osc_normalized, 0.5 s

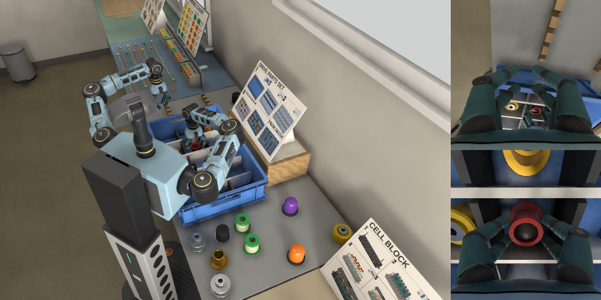R 443 92 59, 0 0 -100, 81 -58 0, 47, tips 19 -32 130, 19 32 131, -19 32 131, -19 -32 130. L 507 345 189, 0 0 -100, 90 -43 0, 19, tips 19 17 131, 19 -18 131, -19 -17 131, -19 18 131. Base. Camera -534 -709 1241, 61 39 -69, 52 -85 -1

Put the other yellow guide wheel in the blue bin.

[0.001, -0.007, 0.163, 0.000, 0.000, 0.000, -0.02, 0.002, -0.013, 0.004, 0.000, 0.015, 0.000, 0.000, 0.015, 0.000, 0.000, -0.019, 0.006, 0.000, 0.000, 0.000, 0.000, 0.000, 0.000, 0.66, 0.000, 0.000, 0.000, 0.000, 0.000, 0.000, 0.000, 0.000, 0.000, 0.000, 0.000, 0.000, 0.000, 0.000, 0.000]
